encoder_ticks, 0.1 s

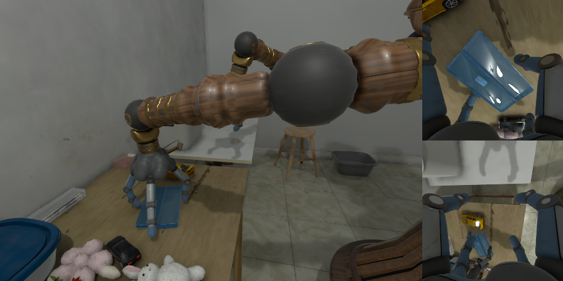R joints 42 83 -79 108 68 -100 -71, 735 -186 220, 29 -10 -95, -64 72 -27, 139, tips 0 -80 179, 79 0 179, 0 79 179, -80 0 179. L joints 17 84 -101 46 98 -77 47, 888 141 31, -3 -8 -100, -95 -32 5, 130, tips 0 75 179, 146 0 158, 0 -74 179, -146 0 158. Torso joints 137. Camera 579 644 433, 24 -91 -35, -97 -24 -4
2521,2989,1149,3273,2823,908,1236,139,0,-80,179,79,0,179,0,79,179,-80,0,179,2237,3006,898,2573,3167,1176,2586,130,0,75,179,146,0,158,0,-74,179,-146,0,158,137

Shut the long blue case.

2521,2989,1149,3274,2823,908,1236,140,0,-80,179,80,-1,178,-1,79,178,-80,0,179,2239,3002,897,2576,3162,1181,2588,130,0,75,179,146,0,157,0,-75,179,-146,0,157,137
